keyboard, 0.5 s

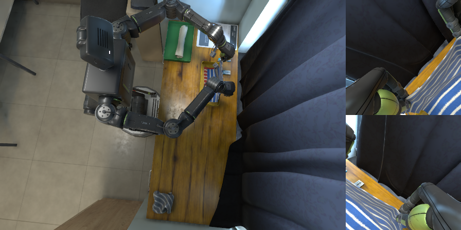R 303 983 360, -1 99 16, 100 1 5, 0, tips 15 41 125, 18 51 126, 4 48 125, -13 47 122, -27 49 110. L 315 983 549, 1 100 3, -96 0 29, 0, tips 15 -39 125, 21 -50 126, 4 -47 125, -12 -47 122, -28 -49 109. Base. Camera 1922, 0 98 20, 100 0 0

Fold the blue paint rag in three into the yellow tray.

R> a2 f7 L> a2 f8
